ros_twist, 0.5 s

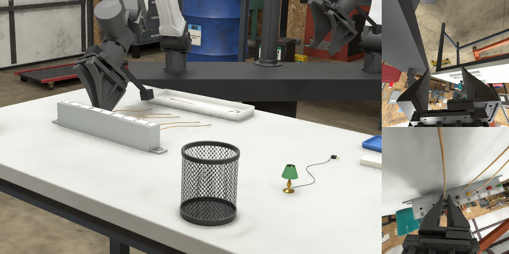R 611 -505 25, 70 -36 -62, 66 66 36, 12. L 270 68 109, 4 -62 -78, 97 21 -13, 75. Camera 1857 -494 389, -95 13 -30, 13 99 3

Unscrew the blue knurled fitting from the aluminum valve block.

right_twist: {linear: {x: -0.001, y: -0.001, z: 0.002}, angular: {x: -1.30, y: 1.30, z: 0.01}}
right_gripper: {position: 0.003}
left_twist: {linear: {x: 0.000, y: 0.000, z: 0.000}, angular: {x: 0.00, y: 0.00, z: 0.00}}
left_gripper: {position: 0.075}
